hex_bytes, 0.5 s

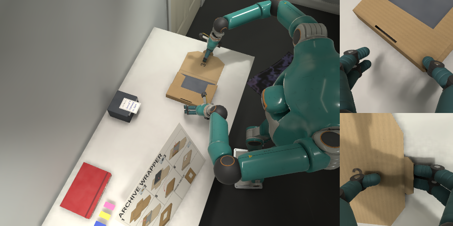R 187 1233 958, -18 98 -3, 40 10 91, 46, tips 0 -32 130, 12 31 130, -12 31 131. L 108 1186 611, -32 78 54, 94 19 28, 85, tips 0 52 145, 12 -50 147, -12 -50 146. Base. Camera 1239, -2 90 44, 100 2 0

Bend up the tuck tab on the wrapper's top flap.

7F377C83F6417D77C2A178008008008008008008008008008008008008008008004C4800800800800800800800800800800800800
